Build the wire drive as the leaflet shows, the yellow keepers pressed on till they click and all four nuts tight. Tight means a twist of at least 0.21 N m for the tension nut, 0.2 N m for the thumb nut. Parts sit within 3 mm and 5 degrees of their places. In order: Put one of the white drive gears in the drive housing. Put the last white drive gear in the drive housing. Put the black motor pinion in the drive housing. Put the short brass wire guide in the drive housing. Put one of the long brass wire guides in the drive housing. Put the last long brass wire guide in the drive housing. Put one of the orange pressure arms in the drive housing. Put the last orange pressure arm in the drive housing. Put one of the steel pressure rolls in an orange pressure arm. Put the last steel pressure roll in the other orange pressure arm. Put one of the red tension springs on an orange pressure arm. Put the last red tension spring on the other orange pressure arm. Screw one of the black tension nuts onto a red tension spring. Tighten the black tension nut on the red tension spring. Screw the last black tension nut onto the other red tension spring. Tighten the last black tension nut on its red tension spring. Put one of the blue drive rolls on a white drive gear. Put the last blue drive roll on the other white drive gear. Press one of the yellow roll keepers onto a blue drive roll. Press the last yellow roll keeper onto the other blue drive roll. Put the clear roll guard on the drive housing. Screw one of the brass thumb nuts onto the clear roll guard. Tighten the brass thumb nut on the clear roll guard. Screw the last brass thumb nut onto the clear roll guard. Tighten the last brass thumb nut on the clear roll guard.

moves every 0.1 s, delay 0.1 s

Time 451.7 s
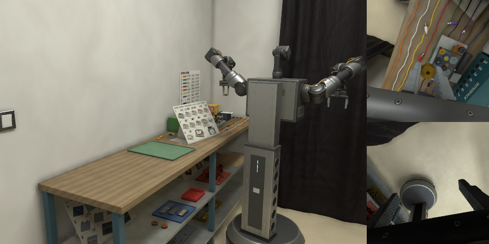C511 R796589821500600500576500435110e790507761 L596576913499600499404500528025e560490863

hold
L498500499
R501500500
hold
hold
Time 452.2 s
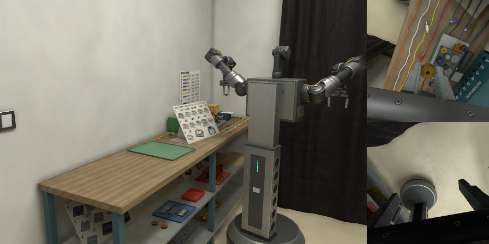C511 R795588821500600500576500435110e790507760 L595576913500600500404500529025e559491863

hold
hold
hold
hold
L500509507500497500500
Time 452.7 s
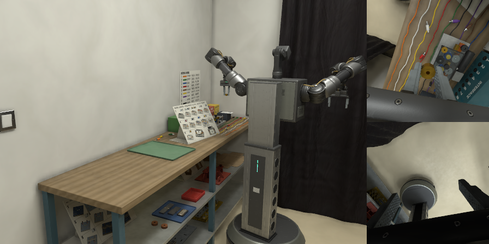C511 R795588821500600500576500435110e790507760 L596576913500600500404500529025e560491863

L499520516500494500500
L497534528500491500500
L496544537500488500500
L496551542500485500500
L496552543501485500500
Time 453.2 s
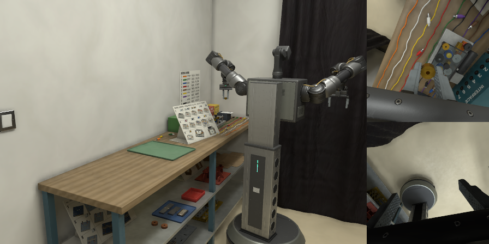C511 R795588821500600500576500435110e790507760 L595590924500600499401500515025e564501877

L496551542501485500500
L496549540501485500500
L496544537501486500500
L497537531502489500500
L498526522502493500500
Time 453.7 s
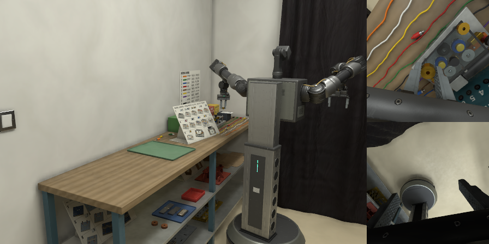C511 R795588821500600500576500435110e790507760 L593614944500600498400500490025e573517892

L499516514501496500500
L501506506501498500500
hold
L501499500
hold
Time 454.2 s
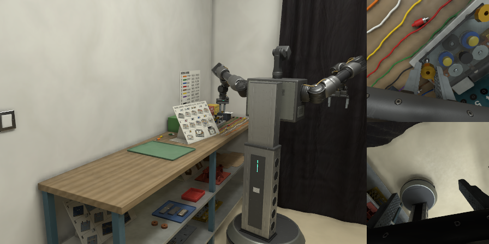C511 R795588821500600500576500435110e790507760 L592620949500600500401500485025e576520895

hold
L500506500
L501512500
L501513500
L500510500
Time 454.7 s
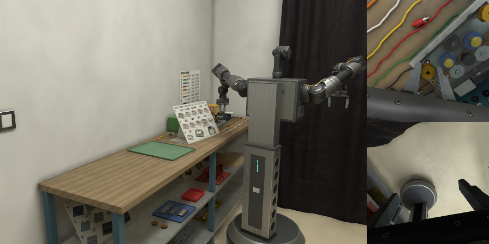C511 R795588821500600500576500435110e790507760 L593623949500600500401500485025e577522896

L500506500500502499500
L500505500500505499500
L500504500500511500500
L500504500500516500500
L500505500500517500500
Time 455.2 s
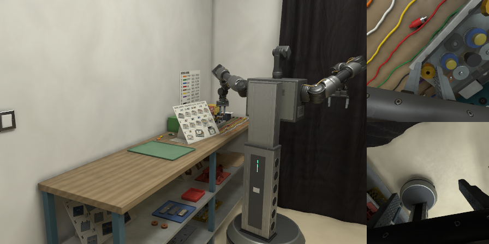C511 R795588821500600500576500435110e790507760 L593626949500600500400500498025e577523897

L500506499500515500500
L500504499500509500500
L499502499500504500500
hold
hold
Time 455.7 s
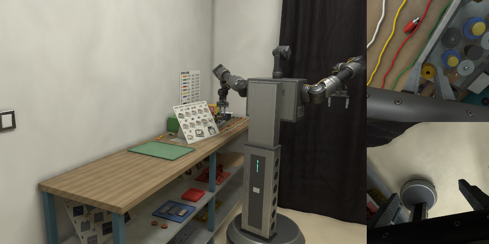C511 R795588821500600500576500435110e790507760 L593627949500600500401500513025e578523897

L499502499500523500500
L499502499500546500500e511490501
L499502499500560500500
L499502499500561500500
L499502499500561500500
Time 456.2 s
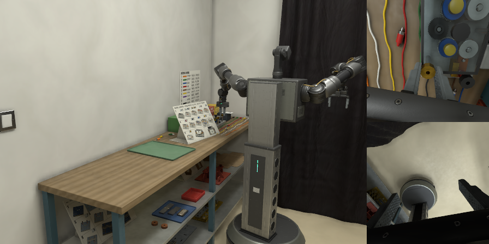C511 R795588820500600500576500435110e790507760 L593628949500600500433500574025e582519897

L498502499500562500500
L498502499500562500500e519491503
L498502500500561501500
L497502500500561501500
L497502500500561501500
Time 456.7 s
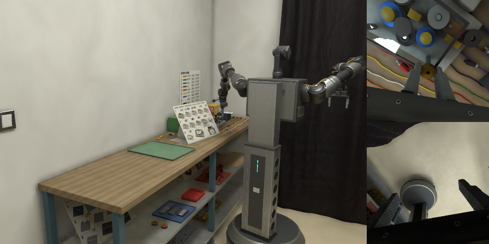C511 R795588820500600500576500435110e790507760 L593628949500600500531500595025e591515898

L497502500500561500500
L498502501500561500500
L498502501500562500500e509500502
L498502501500562500500e501502501
L498502501501562500500e499501500
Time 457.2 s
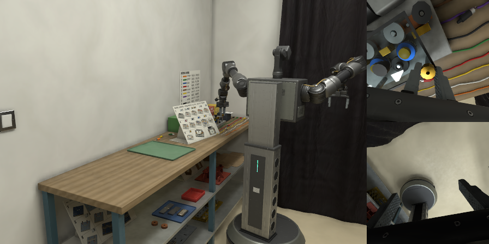C511 R795588820500600500576500435110e790507760 L593628949500600499598500521025e596514899

L498502501501562500500e500500500
L498502502501561500500e501501501
L498502502500562500500e499502501
L498502502500562500500e499502500
L499502502500562500500e499501500
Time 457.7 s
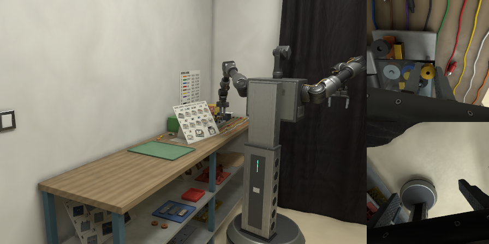C511 R795588820500600500576500435110e790507760 L593628949500600499567500426025e596514899

L499502502500561500500e499501500
L499502502500562499500e501501501
L499502502500561499500e500502501
L499502502500558500500e500501500
L499502501500538500500
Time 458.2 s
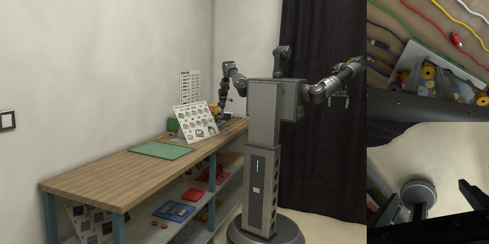C511 R795588820500600500576500435110e790507760 L593628949500600500471500404025e596514899

L499502501500517500500
hold
hold
L499502501500500500510
hold
hold
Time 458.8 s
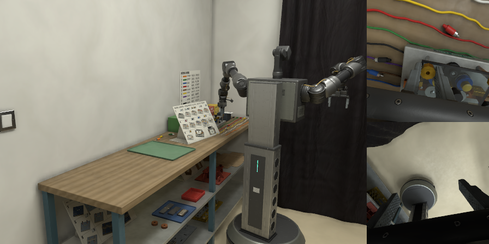C511 R795588820500600500576500435110e790507760 L593628949500600500456500410025e597514899

hold
L500501501500496500500
L500499500500476500500
L500499499500453500500
L500499499500439500500
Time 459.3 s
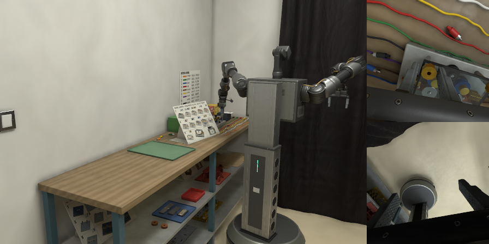C511 R795588821500600500576500435110e790507760 L592628949500600499485499401035e594515899

L499500500500436500500
L499500500500437501500
L500500500500437501500
L501499500500436500500
L500499499500437500500
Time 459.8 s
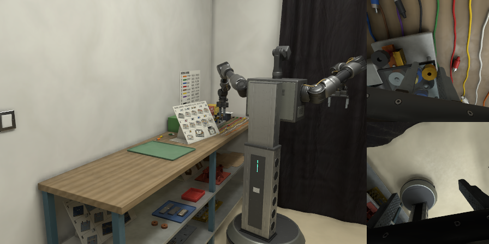C511 R795588821500600500576500435110e790507760 L592628949500600500581500442035e585518898

L499500499500437500500
L499500499500437501500
L500500499500436501500
L501499499500437500500
L501500499500437500500
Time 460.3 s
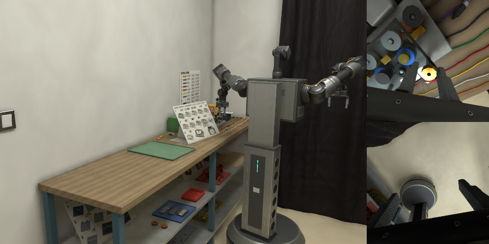C511 R795588821500600500576500435110e790507760 L592628949500600500589500545035e577523897

L500500500500436500500
L500500500499436500500
L500500500500436500500
L501500500500437500500
L501499499500436501500
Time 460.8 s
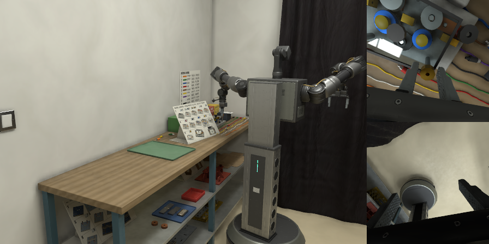C511 R795588821500600500576500435110e790507760 L592628949500600500501500600035e573529896

L500499500499437500500
L500499500499436500500
L500500500500436500500
L500500500500436500500
L500500500500436500500
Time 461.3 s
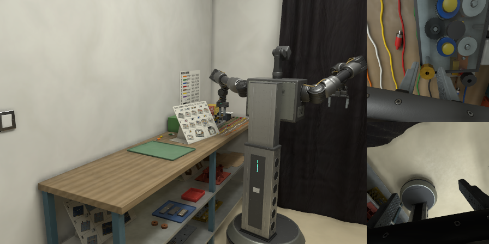C511 R795588821500600500576500435110e790507760 L592628949500600500412500547035e571534896

L500500500500441500465
L500500500500461500500
L500500500500484500500
hold
L499499500500504500500
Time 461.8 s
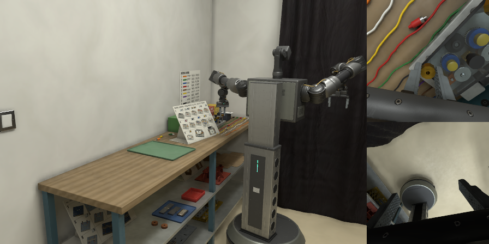C511 R795588821500600500576500435110e790507760 L593628949500600500400500493025e570535896

L499500500500524500500
L499500500500547500500
L499500500500561500500
L499500500500565500500
L499500499500565500500
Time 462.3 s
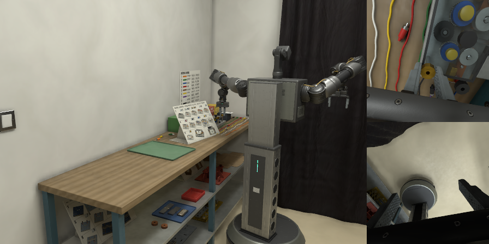C511 R795588821500600500576500435110e790507760 L593628949500600500421500561025e572532897

L499500499500564500500
L498500499500564500500
L498500499500564500500
L498500500500564500500
L498500500500564500500
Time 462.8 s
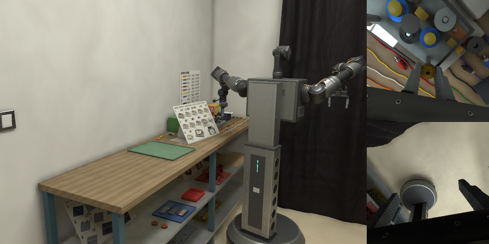C511 R795588821500600500576500435110e790507760 L593628949500600500517500598025e575527897

L497500500500565500500
L497500500500565500500
L497500500500564500500
L497500501501564500500
L497500501501564500500
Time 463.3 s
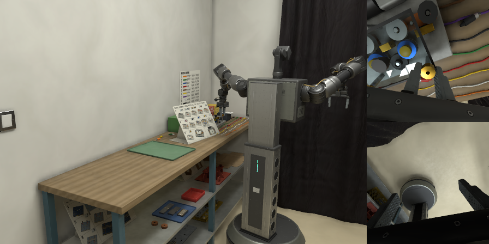C511 R795588821500600500576500435110e790507760 L593628949500600499596500530025e581521897

L497500501501564500500
L497500501500565500500
L498500502500565500500
L498500502500564500500
L498500502500565500500
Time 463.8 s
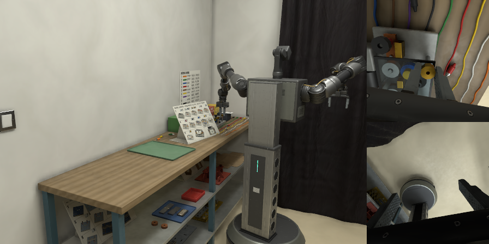C511 R795588820500600500576500435110e790507760 L593628949500600499571500429025e589516898

L498500502500565500500
L498500502500565500500
L499500502500564500500e515496502
L499500501500561500500e508498501
L499500501500541500500
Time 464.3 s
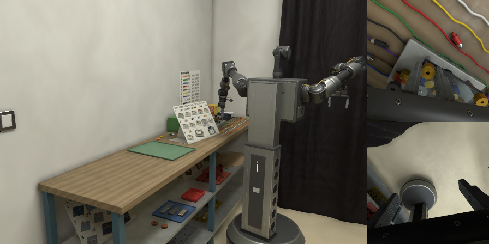C511 R795588821500600500576500435110e790507760 L593628949500600499471499404025e596514899

hold
L499500501500504500500
hold
hold
L499500501500500500511
hold
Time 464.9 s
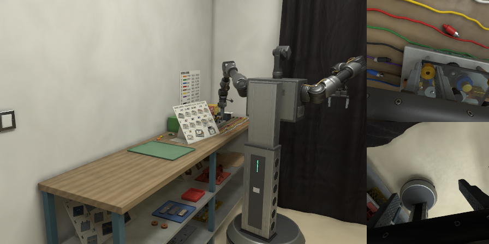C511 R795588821500600500576500435110e790507760 L593628949500600499457499410025e597514899

hold
hold
L500499500500488500500
L500499500500464500500
L500500500500445500500
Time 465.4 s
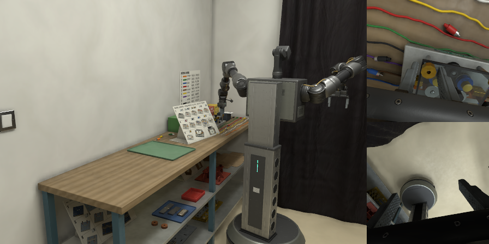C511 R795588821500600500576500435110e790507760 L592628949500600499467499406036e595514899

L499500500500437500500
L499500500500437500500
L499500499500437500500
L500500499500436501500
L500499499500437501500
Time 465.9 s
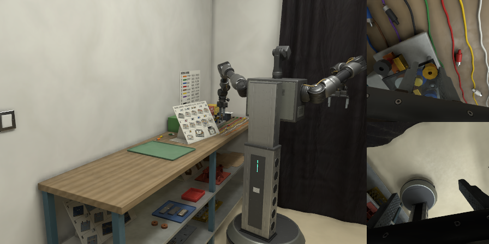C511 R795588821500600500576500435110e790507760 L592628949501600499566499425036e585518898

L500500499500436501500
L500500499500437500500
L500500499500436500500
L500500499500436500500
L500500499500436501500
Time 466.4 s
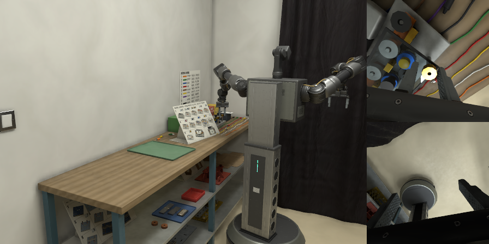C511 R795588821500600500576500435110e790507760 L592628949500600500597500524036e578523897

L501500499500437501500
L501500500500437500500
L501500500500436500500
L500500500500436500500
L500500500500437500500
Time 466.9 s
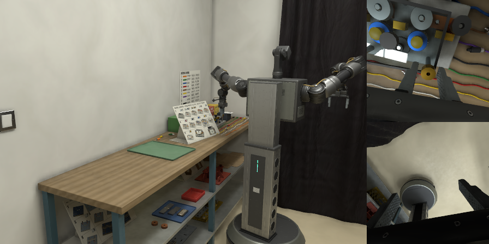C511 R795588821500600500576500435110e790507760 L592628949500600500523500597036e573529896

L501500500500436500500
L501500500499436500500
L501500500499436500500
L500500500500436500500
L500500500500436500500
